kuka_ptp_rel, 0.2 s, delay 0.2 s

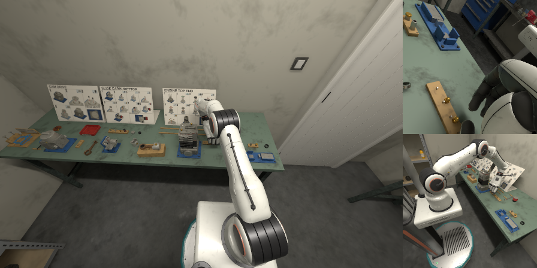R joints -16 64 58 -53 119 124, 627 92 837, -5 -4 -100, -82 -58 6, 8, tips 24 46 154, 25 88 156, 9 61 105, -14 57 94, -30 55 84. Torso joints 571. Base. Head 3 49. Camera 20 162 1634, 65 3 -76, 5 -100 0

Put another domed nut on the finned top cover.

PTP_REL {A1 0.08, A2 1.15, A3 -0.60, A4 0.42, A5 -0.83, A6 0.51}
GRIP(8.0)
